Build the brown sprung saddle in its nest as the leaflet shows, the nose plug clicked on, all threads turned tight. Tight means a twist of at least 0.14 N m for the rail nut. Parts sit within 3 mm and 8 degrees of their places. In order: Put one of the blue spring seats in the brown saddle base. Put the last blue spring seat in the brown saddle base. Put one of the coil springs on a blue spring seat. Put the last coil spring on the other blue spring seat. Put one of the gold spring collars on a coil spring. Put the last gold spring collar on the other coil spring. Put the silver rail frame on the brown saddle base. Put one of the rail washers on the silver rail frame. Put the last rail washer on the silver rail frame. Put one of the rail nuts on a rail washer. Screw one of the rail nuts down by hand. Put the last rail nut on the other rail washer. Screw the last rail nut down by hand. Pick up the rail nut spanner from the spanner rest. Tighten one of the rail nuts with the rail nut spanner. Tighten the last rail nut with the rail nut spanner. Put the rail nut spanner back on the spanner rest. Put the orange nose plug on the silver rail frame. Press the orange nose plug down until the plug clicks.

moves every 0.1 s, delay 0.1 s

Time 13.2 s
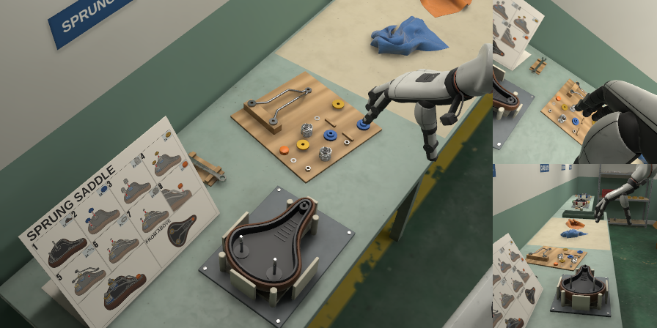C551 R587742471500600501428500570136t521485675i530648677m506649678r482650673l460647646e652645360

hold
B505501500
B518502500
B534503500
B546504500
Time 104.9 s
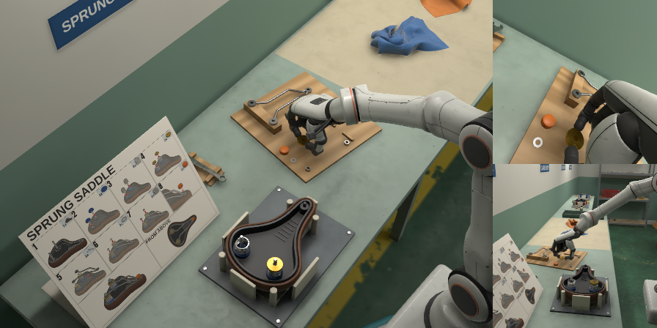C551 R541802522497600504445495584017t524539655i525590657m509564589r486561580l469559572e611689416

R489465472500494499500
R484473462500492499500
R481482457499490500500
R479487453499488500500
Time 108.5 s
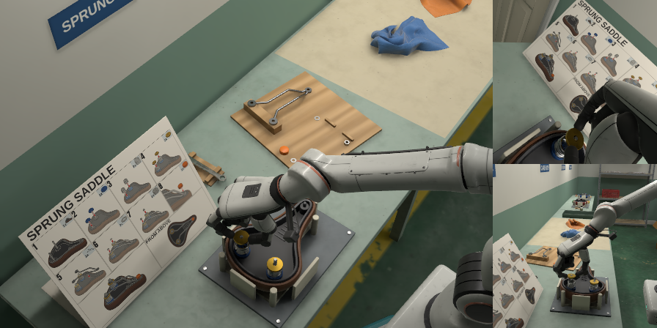C551 R498785430496600501404496527017t524539655i525590657m509564589r486561580l469559572e625685393

R501503501
R501504501
R501504500
R501504500
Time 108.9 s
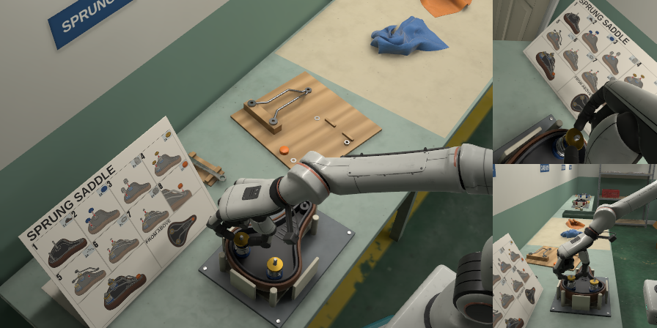C551 R498787431496600501404495527017t524539655i525590657m509564589r486561580l469559572e624685393

R500504500
R500505500
R501499500
hold
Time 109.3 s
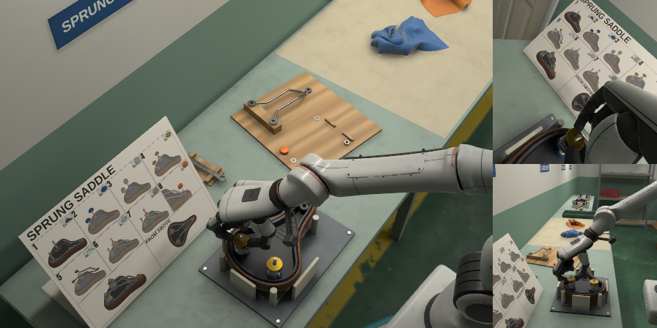C551 R498788430496600501404495527016t524539654i525590657m509564589r486561580l469559572e624685393

hold
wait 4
R501500501
R501502501
R501503500
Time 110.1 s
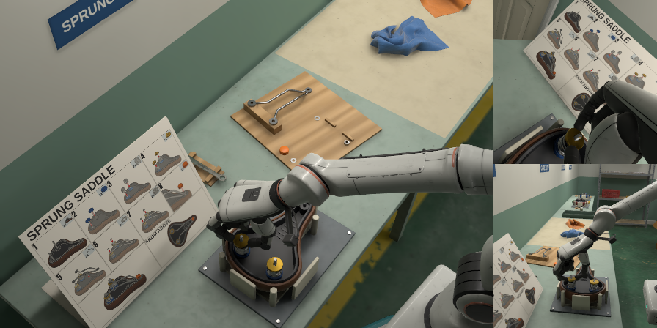C551 R498788431495600501404495527016t525539654i525590657m509564589r486561580l469559572e624685393

R501499500
hold
hold
hold
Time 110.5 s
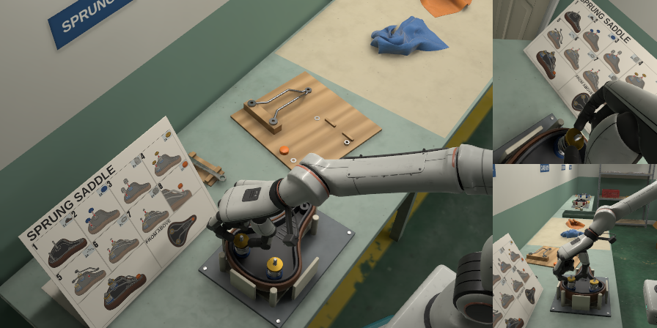C551 R498788430496600501404495527017t525539654i525590657m509564589r486561580l469559572e624685393

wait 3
R500499501
hold
R500500500
R501500499
R502500498
R502500499
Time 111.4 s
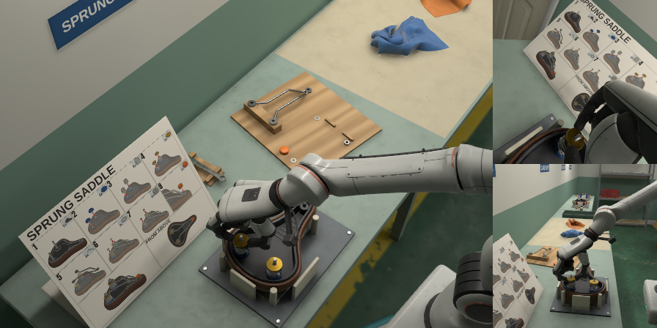C551 R498788430496600501404495527017t525539654i525590657m509564589r486561580l469559572e624685393

R502500500
R502500501
R502500502
R501500502
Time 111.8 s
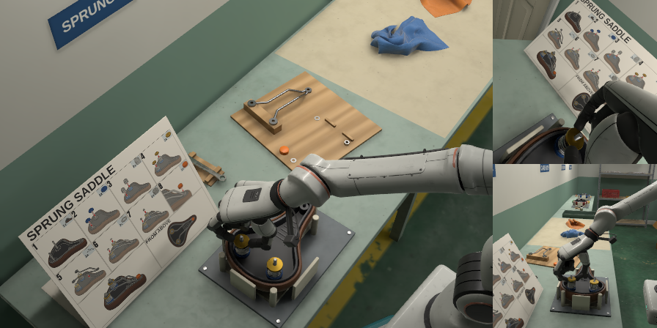C551 R498788430496600501404495527017t524539654i525590657m509564589r486561580l469559572e624685393

R500500502
hold
R499500501
R499500499
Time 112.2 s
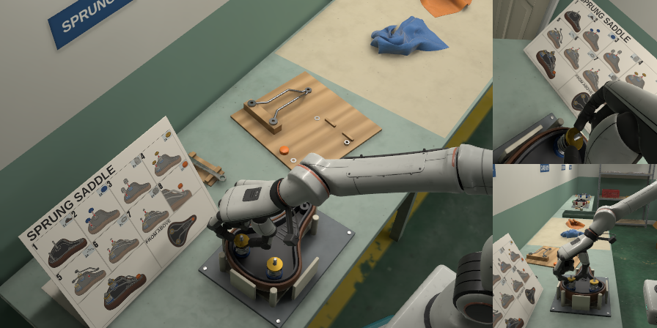C551 R498788431496600501404495527017t525539654i525590657m509564589r486561580l469559572e624685393

hold
R501500499
R502500500
hold
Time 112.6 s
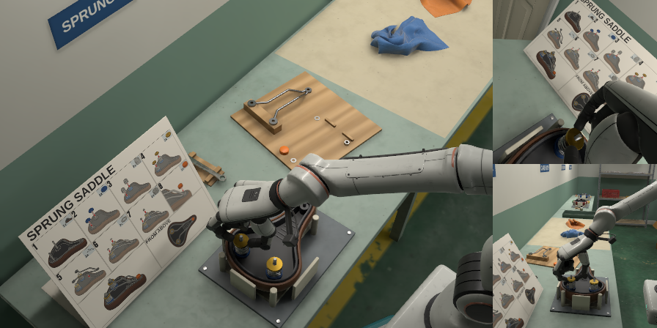C551 R498788430496600501404495527017t525539654i525590657m509564589r486561580l469559572e624685393

hold
hold
hold
R500501500
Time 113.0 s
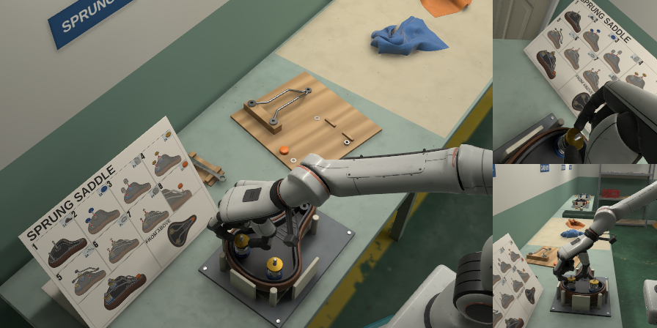C551 R498788430496600501404495527017t525539654i525590657m509564589r486561580l469559572e624685393

R500502500
R500503501
R501503501
hold
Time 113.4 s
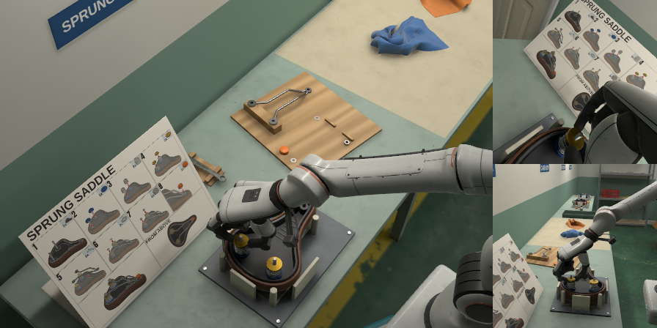C551 R498789431495600501404495527017t525539654i525590656m509564589r486561580l469559572e624685393

hold
R500499501
R500496501
R501497502
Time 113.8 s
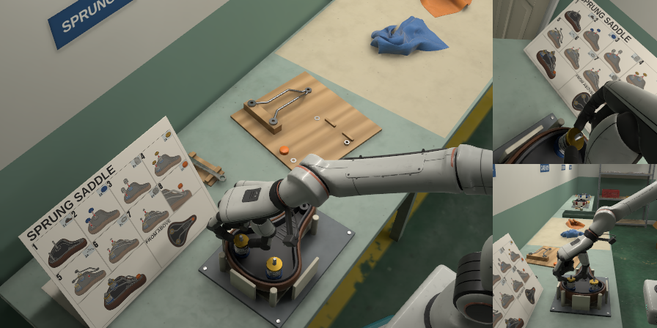C551 R498788431496600501404496527017t525539654i525590657m509564589r486561580l469559572e624685393

R502498502t499506498i501494497
R503499500
R503499499
R502499498
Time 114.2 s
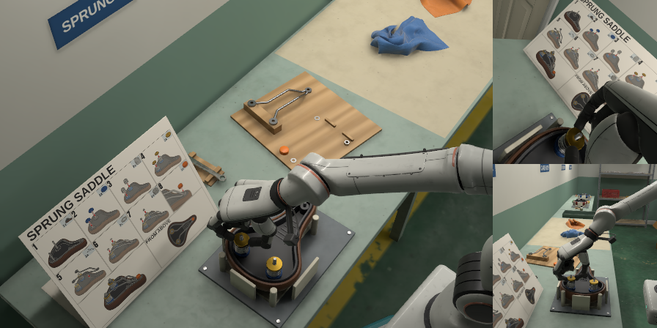C551 R498788431496600501404495527016t524539654i525590657m509564589r486561580l469559572e624685393

R501500498
R500500499
R499499499
R498499500
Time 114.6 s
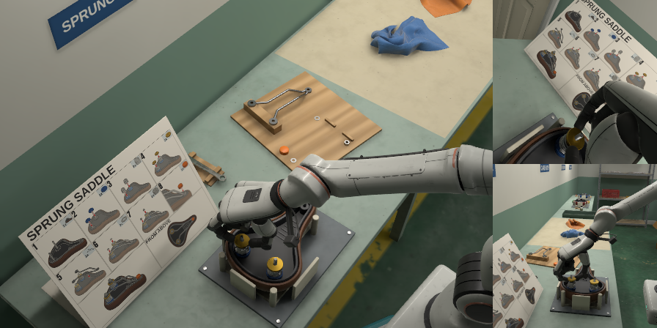C551 R498788430496600501404496527016t523539654i525590656m509564589r486561580l469559572e624685393

R499499501
R500499502
R501500503
R502500502
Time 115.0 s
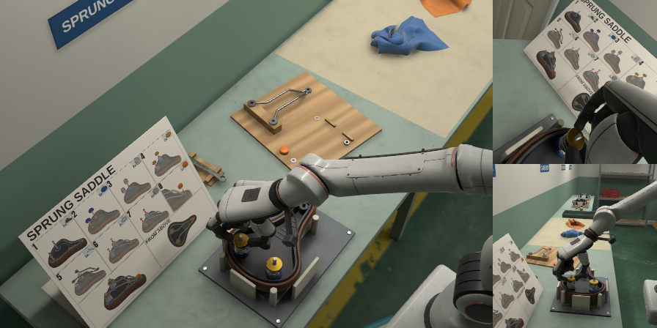C551 R498788431496600501404495527016t523539654i525590656m509564589r486561580l469559572e624685393

R503500502
R502499500
R501499499
hold
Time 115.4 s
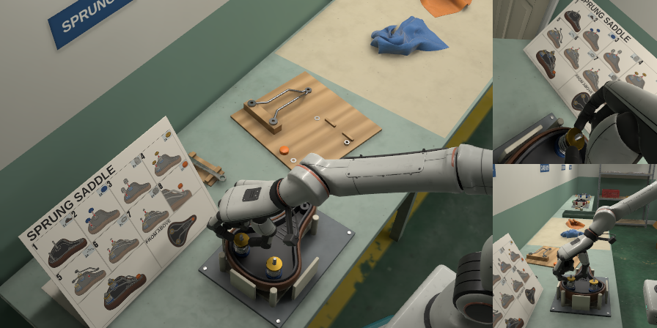C551 R498788431496600501404495527016t523539654i525590656m509564589r486561580l469559572e624685393

hold
R501501500
R500503500
R500503500
hold
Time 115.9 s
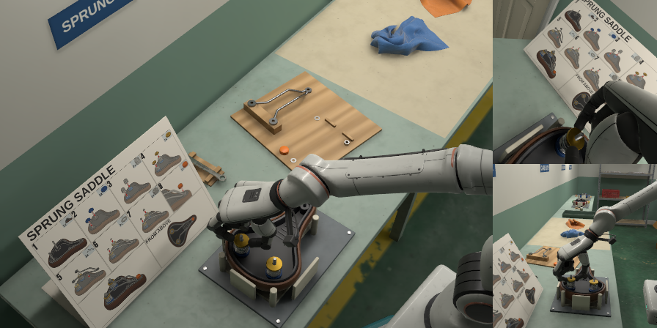C551 R498789431496600501404496527016t523539654i525590656m509564589r486561580l469559572e623685393

Rt502506498i501494498
hold
R501499500
hold
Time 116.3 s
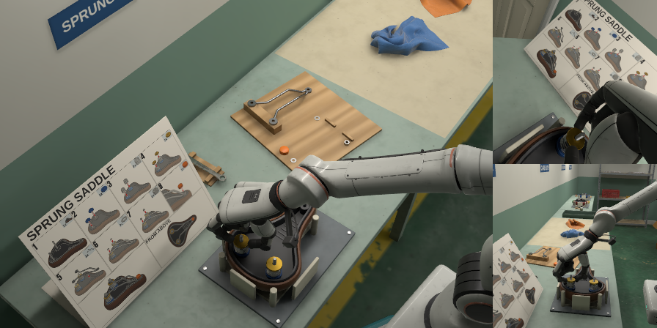C551 R498789431496600501404495527017t524539654i525590656m509564589r486561580l469559572e623685393

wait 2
R502499500
hold
R501499500
hold
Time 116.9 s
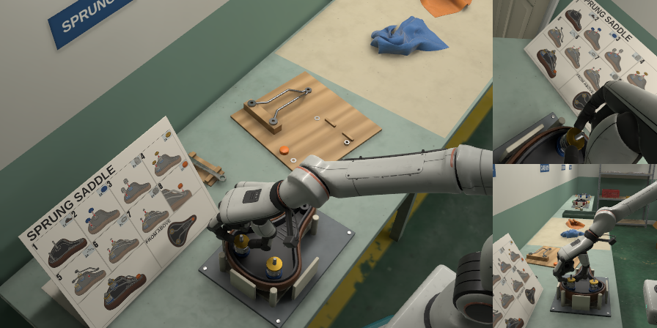C551 R498789431496600501404495527016t524539654i525590657m509564589r486561580l469559572e624685393

Rt500505499i501496498
R501499500t500502500i500498500
Rt500499500i500501500
Rt500499500i500501500
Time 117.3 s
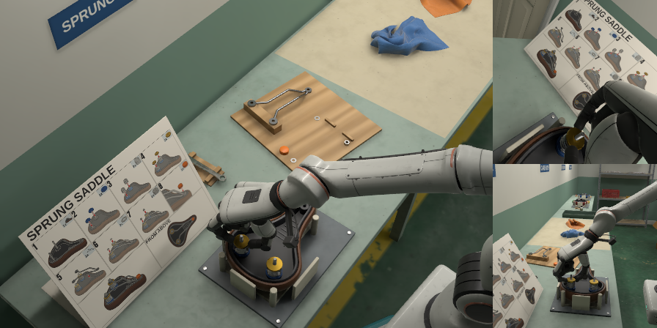C551 R498789430496600501404495527017t524539655i525591657m509564589r486561580l469559572e624685393

Rt500498499i500502499
Rt500497500i500502500
Rt499496500i499504500
Rt499498500i499504500m500499505r500498503l501498503
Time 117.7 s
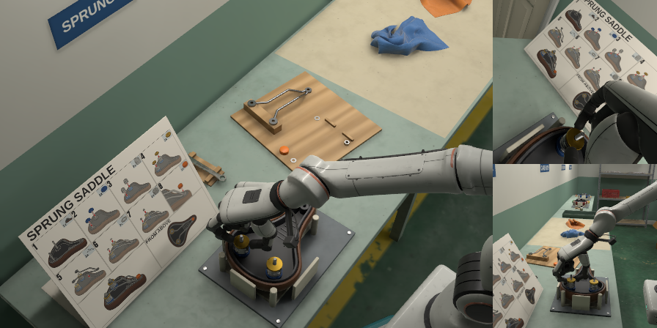C551 R498789430496600501404495527021t524536654i524593657m509564589r486561580l469559572e624685393

Rt500501500m500498510r500497505l500499505
Rm500498511r500497509l501496506
Rm500500509r500498507l501498507
Rm500500506r500500505l501499506
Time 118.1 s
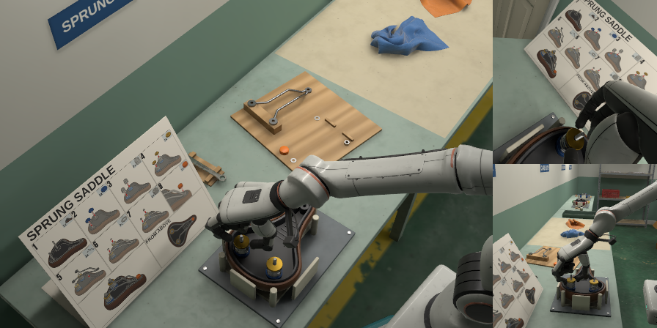C551 R498789430496600501404495527022t524536654i524597657m509561600r486558587l469556578e624685393

Rr500500503
Rm500500502r500500503l501500503
Rr500500503
R501498500r500500502
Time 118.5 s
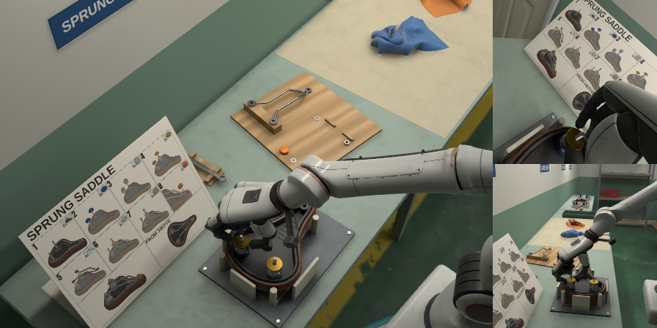C551 R498789430496600501404495527022t524536654i524597657m509561605r486558592l470556583e624685393

R501494500
R501489500
R501481500
R501475500
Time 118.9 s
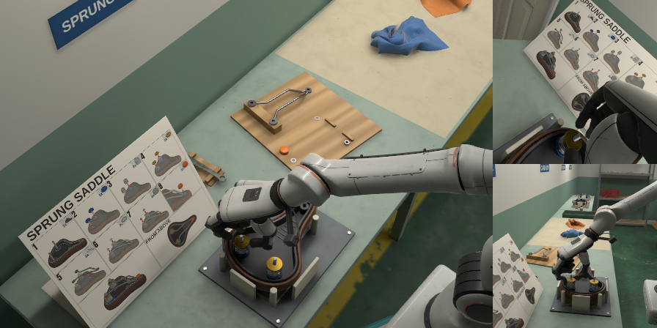C551 R498786430496600501404495527022t524536654i524597657m509562605r486558593l470555585e626685393

R501470501
R501470501
R500474501
R500481500
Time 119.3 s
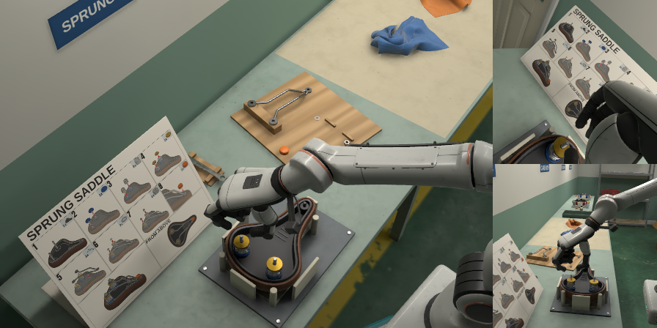C551 R498773431495600501404495527022t524536654i524597657m509562605r486558593l470555585e629685391

R501490500
hold
hold
hold
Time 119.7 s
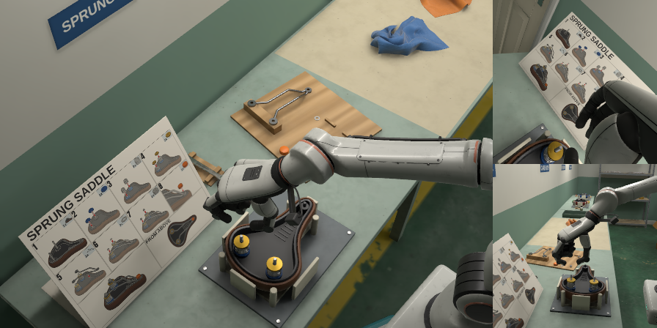C551 R498770430496600501404495527022t524536654i524597657m509562605r486558593l470555585e630685391

hold
Ri500501500
Rt500497505i500506507m499500506
Rt500483518i501522519m498504529
Rt500470522i506539520m498533559
Rt501456514i508540511m500576562
Rt499468503i508525501m502571538
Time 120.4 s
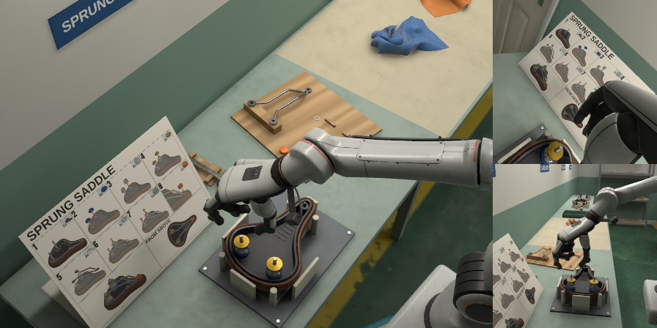C551 R498770430496600501404495527073t524512676i527632678m507579655r486558593l470555585e630685391

Rt498483498i505509499m502549511
Rt497493498i502503499m501522500
Ri501501500
hold
